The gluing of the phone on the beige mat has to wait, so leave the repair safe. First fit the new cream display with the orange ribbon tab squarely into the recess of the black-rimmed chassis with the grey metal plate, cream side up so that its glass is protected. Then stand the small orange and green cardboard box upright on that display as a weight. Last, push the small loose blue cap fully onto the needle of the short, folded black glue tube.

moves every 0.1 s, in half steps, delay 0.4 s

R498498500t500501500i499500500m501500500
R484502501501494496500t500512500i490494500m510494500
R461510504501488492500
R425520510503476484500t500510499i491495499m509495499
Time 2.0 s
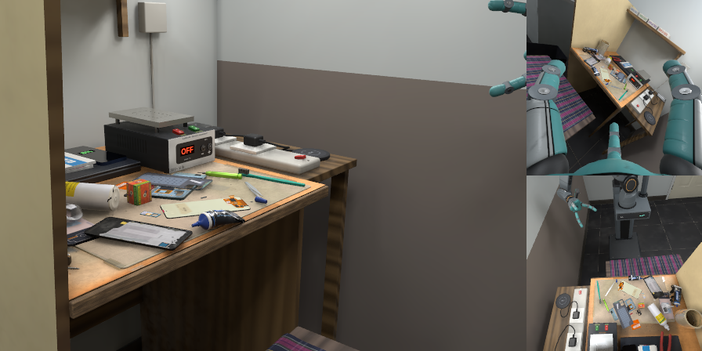C517 R599508467401517501501500600142t500418647i571541647m429541647e642435423

R392528515504466476500t500507499i491495499m509495499
R365534519507458471500t500505500i490494500m510495500
R349538519509454467500t500505500i490494500m510494500
R343540520512456465500t500506500i489494500m511494500
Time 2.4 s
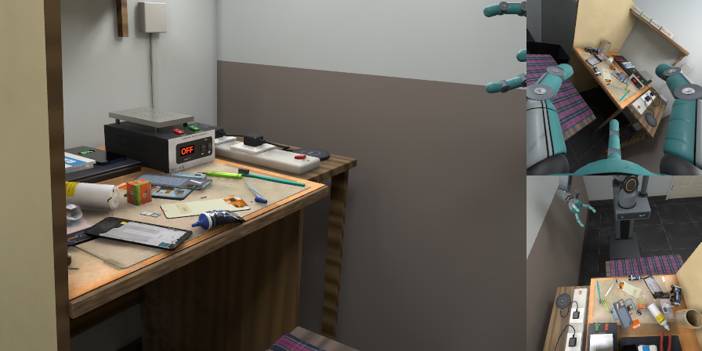C517 R594510467402520496496499600123t500431647i560535647m440535647e639435425

R341542519514458466500t500508500i496498500m509495500
R341542519517460468500t500508500i496497500m504497500
R341542517519464469500t500509500i497498500m502498500
R341540517523466471500t500497500i498499500m502499500
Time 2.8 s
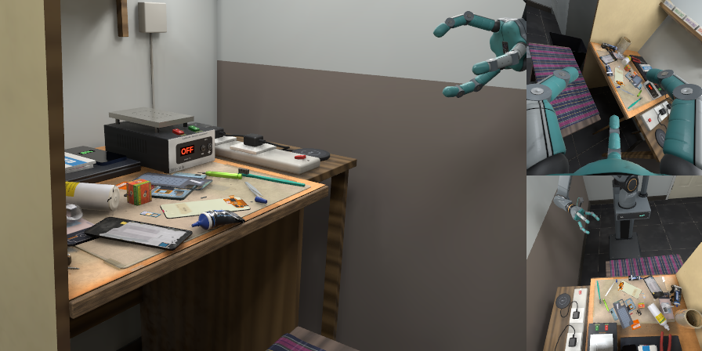C517 R577515469408533478476498597102t500437647i549528647m451529647e627436429

R339540517524470473500t500506500i486492498m514492498
R340540515526474476500t500504500i499499500m501500500
R340542515528478478500
R342542515529480480500t500502500i505503501
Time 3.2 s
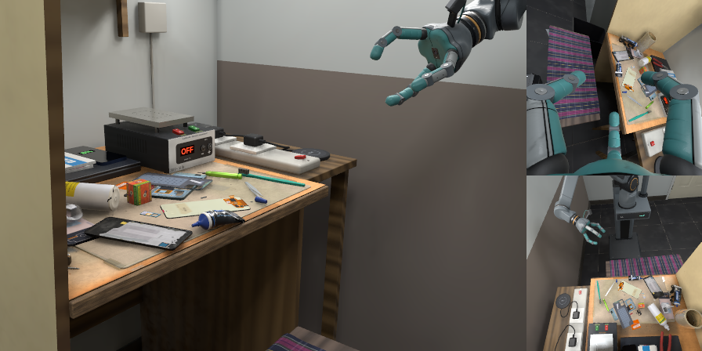C517 R550523472424553462453496588087t500446647i544525647m457525647e604441434

R342542515529484482500t500501500
R344542516530486487500
R344542516530490489500
R344542514532492493500m499500500
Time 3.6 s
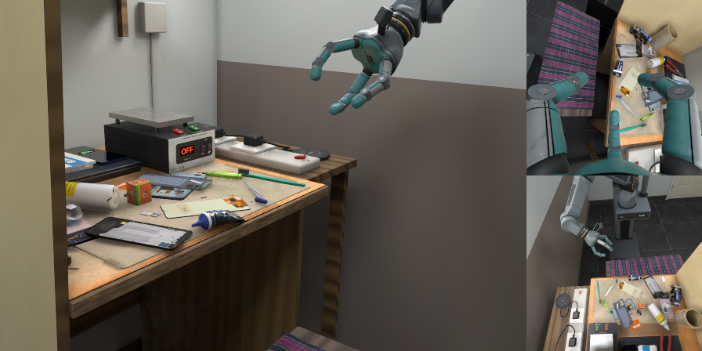C517 R529529474436565460441492581080t500450647i541523647m460524647e591446435

R344542514533494495500
R352548511531496497500
R367558509529498498500
R392570505522500501500
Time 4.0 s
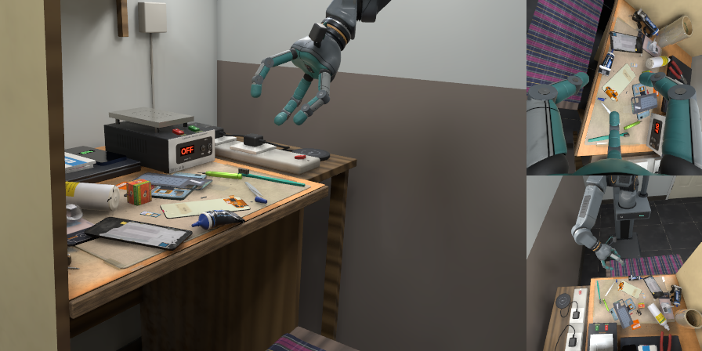C517 R505536476444576466434485573081t500451647i542524647m458524647e574455434

R423582502
R450584498
R470578497504502501500
R483560495
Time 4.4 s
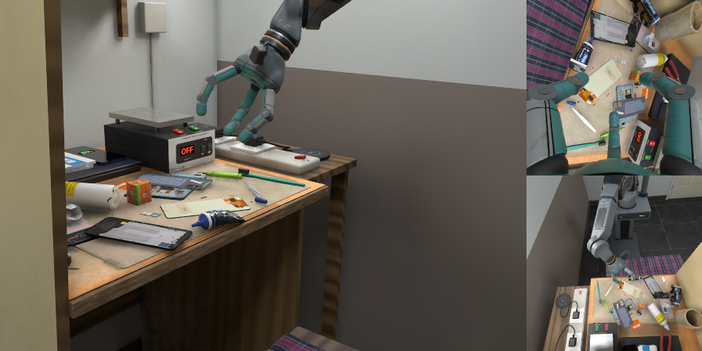C517 R482545478447581476431476568082t500451647i542524647m458524647e560466432

R490538496
hold
hold
hold
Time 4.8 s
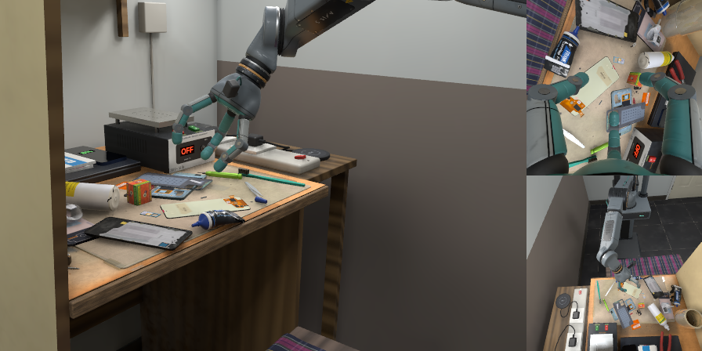C517 R473558478447582480432472567082t500451647i542524647m458524647e553480432

hold
hold
hold
R504496499
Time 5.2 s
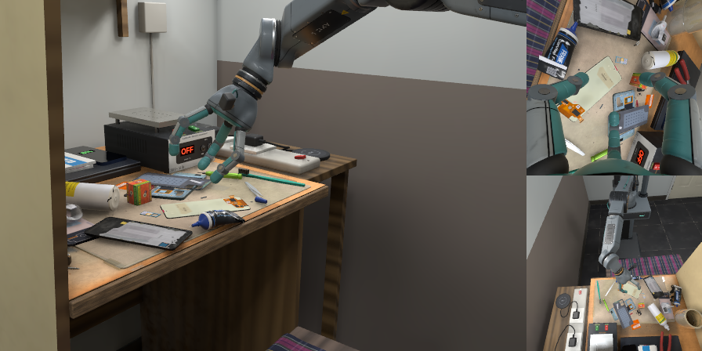C517 R473561477447582480432472568082t500451647i542524647m458524647e552482432

R504494499
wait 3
R502502498
R500522498
R499544496
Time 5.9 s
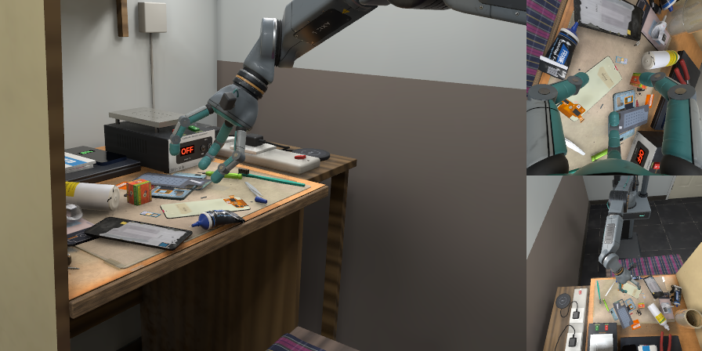C517 R473561477447582480432472568082t500451647i542524647m458524647e552481432

R497564493
R495570493
R497566493
R498554498
R500534498
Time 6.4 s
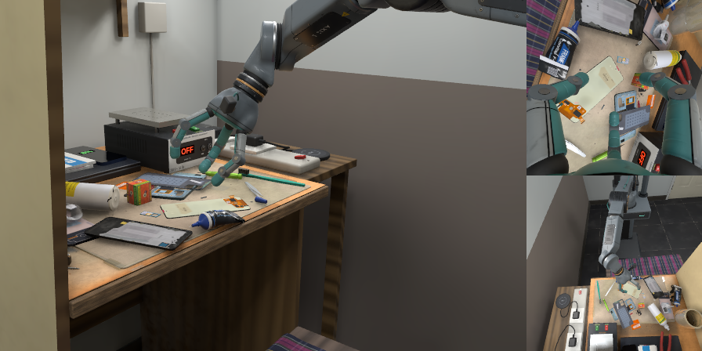C517 R473563477447582480432472568082t500451647i542524647m458524647e552483432

hold
hold
hold
Rt500506500i495497500m505497500
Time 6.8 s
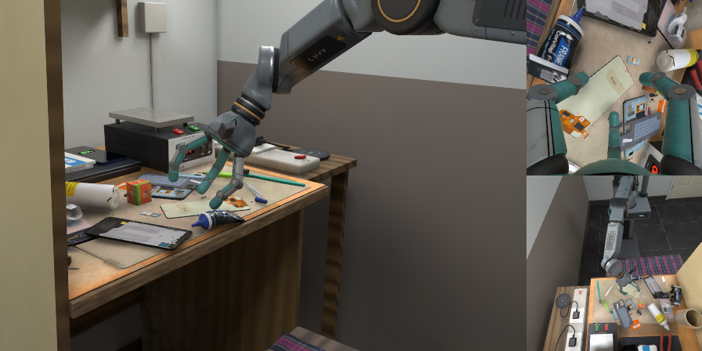C517 R472573477447582480432472567082t500451647i542524647m458524647e551490433

Rt500512500i490494500m510494500
R500504500502498502500t500512500i489494500m510493500
Rt500512500i489494500m510494500
Rt500502499i499499499m503497499
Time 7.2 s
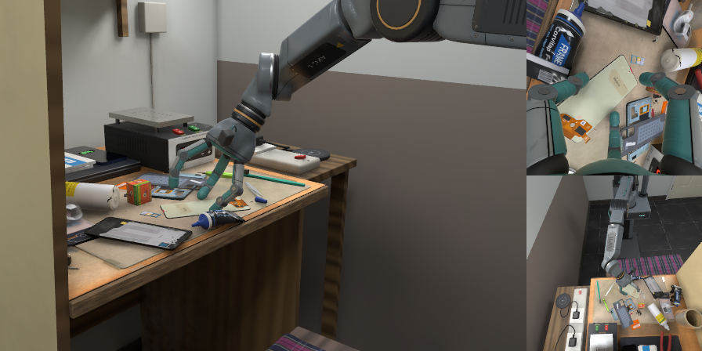C517 R472575476447582480432472568081t500451646i542524647m458525646e551492433

R502500500500500500500t500504498i497498498m507494498
Rt500504498
hold
Rm506493498
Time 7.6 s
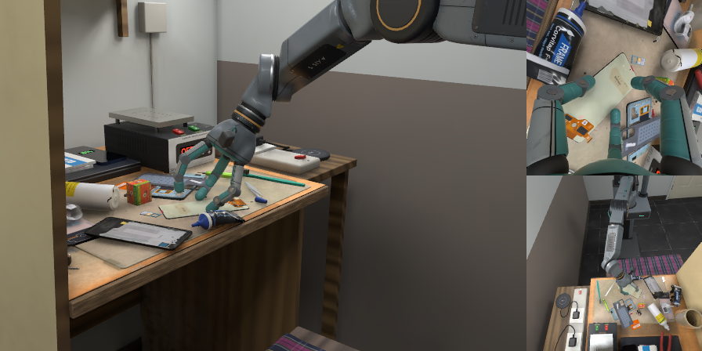C517 R472576476446582480432471567061t500461647i530517647m465524648e551492433

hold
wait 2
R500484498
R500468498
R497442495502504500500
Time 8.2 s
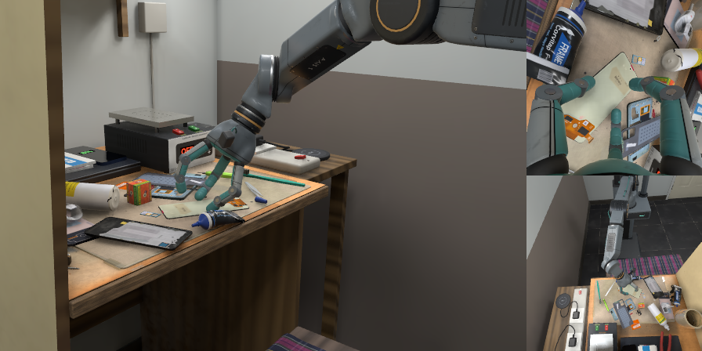C517 R472576477446582480432472567060t500461646i528516645m466524647e551493433

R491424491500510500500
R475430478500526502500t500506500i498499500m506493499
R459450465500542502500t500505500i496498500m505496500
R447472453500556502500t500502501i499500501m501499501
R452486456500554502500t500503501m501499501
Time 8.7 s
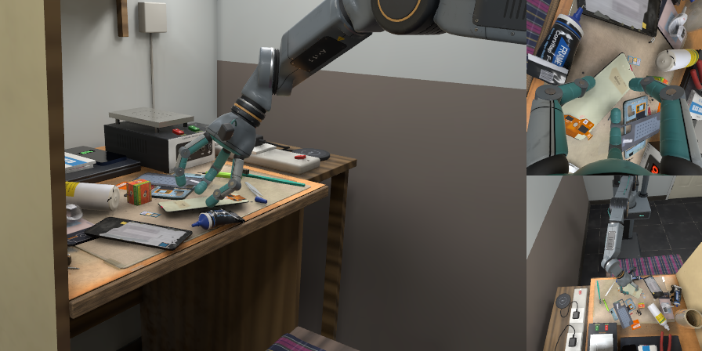C517 R472572476446582481432471568055t500463645i528516645m469520646e551490432

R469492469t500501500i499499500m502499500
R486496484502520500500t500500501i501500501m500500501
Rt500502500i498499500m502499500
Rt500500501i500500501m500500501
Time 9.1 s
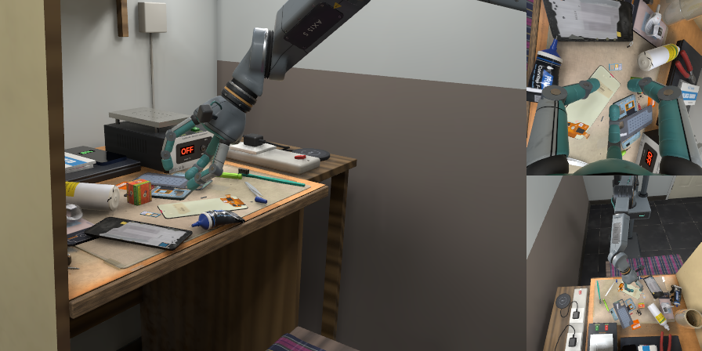C517 R466564472443582492448471580047t500468646i526515646m473516646e549476427

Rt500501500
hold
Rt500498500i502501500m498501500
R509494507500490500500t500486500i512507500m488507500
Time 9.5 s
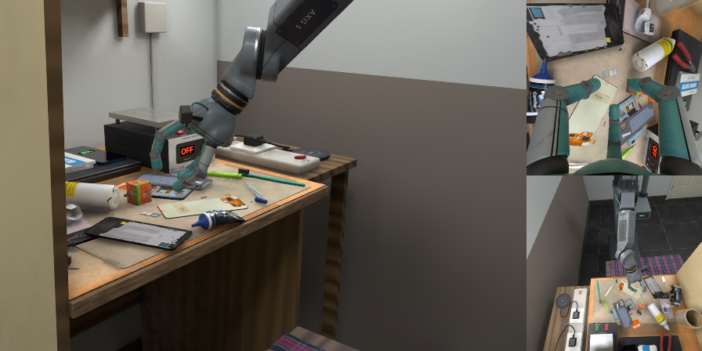C517 R463564469442581500458471586044t500469647i526515646m474515646e546470422

R522490518500476500500t500482500i516509500m484509500
R534486530500462500500
R542482539500452500500
R544482539498450498500
R543482537498454498500
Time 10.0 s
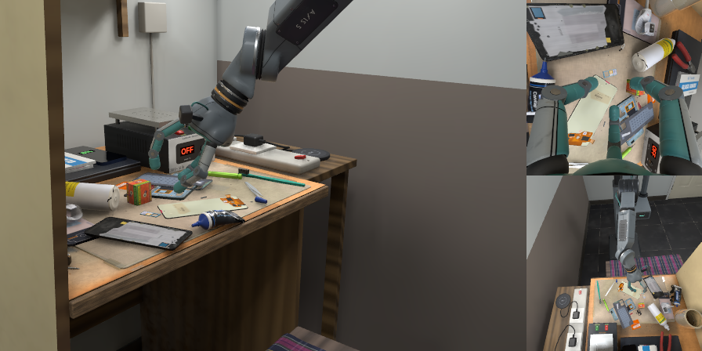C517 R463564469442582499457470585060t500461647i533519647m467519647e546470422

R534486528498466498500
R522490516500478500500
R511494506
hold
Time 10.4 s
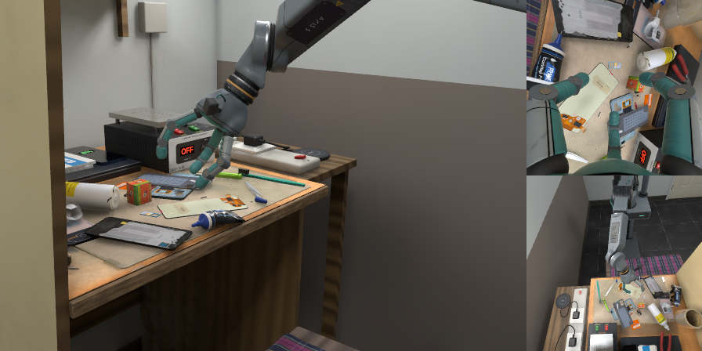C517 R469561475444582485438471573081t500451647i542524647m458524647e550476428

hold
hold
R500522498
R498546498
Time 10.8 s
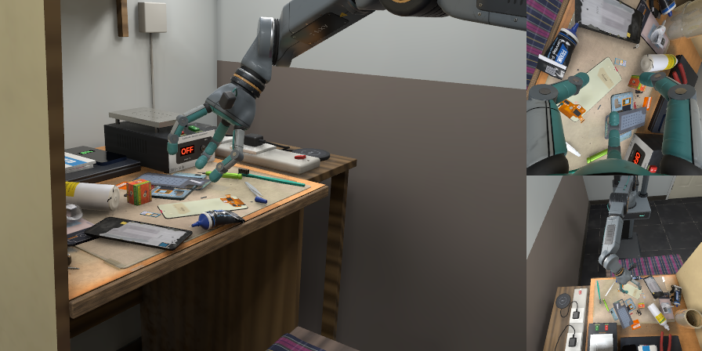C517 R472560477447582478429471564081t500451647i542524647m458524647e552484432

R496568497
R494574497500500500500
R496568497
R498556498
R500536498
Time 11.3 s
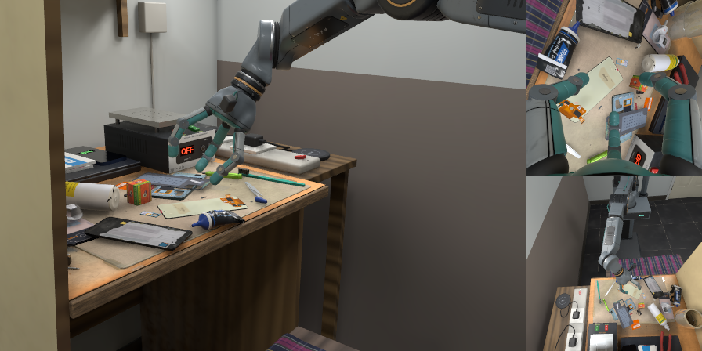C517 R472563477447582478429471564081t500451647i542524647m458524647e552486432

R500518498500500500500
hold
hold
hold
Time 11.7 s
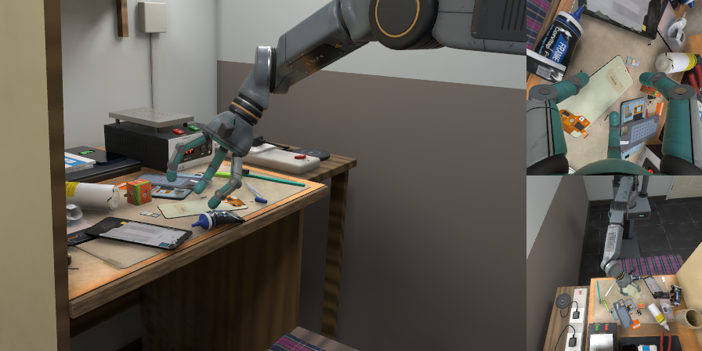C517 R471574477447582478429472564081t500451647i542524647m458524647e551495433

Rt500499500m499499500
Rt500506500i495497500m504496500
Rt500512500i490494500m510493500
Rt500512500i489494500m510493500
Rt500512500i489494500m510493500
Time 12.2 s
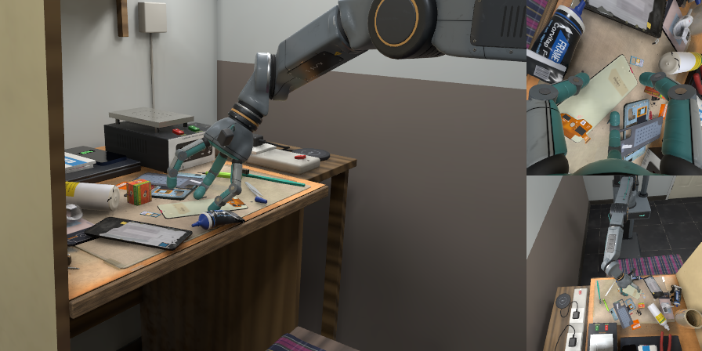C517 R471575477447582478429472564081t500452647i542524647m458525647e551497433

Rt500502499i499499499m503496499
R500500500t500505498i497498498m507493497
hold
hold
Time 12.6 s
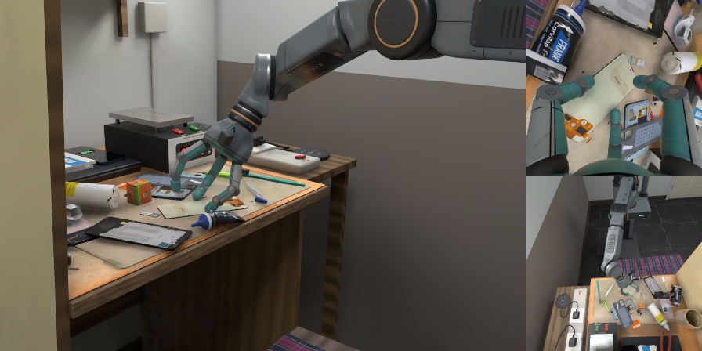C517 R471576477448582478429472564062t500461647i531518647m465523648e551498433

hold
hold
hold
hold
